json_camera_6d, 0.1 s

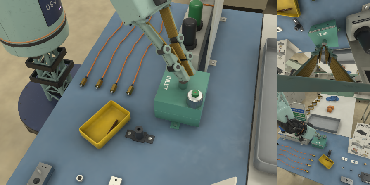R 110 -56 704, 50 80 33, 67 -60 44, 12. Camera 646, -7 -64 -76
{"arm": {"position": [0.110, -0.056, 0.704], "rotation": [-0.548, 0.001, 0.837, 0.670, -0.599, 0.439], "gripper": 0.012}}

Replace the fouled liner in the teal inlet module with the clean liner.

{"arm": {"position": [0.111, -0.052, 0.707], "rotation": [-0.548, 0.002, 0.837, 0.670, -0.599, 0.440], "gripper": 0.009}}
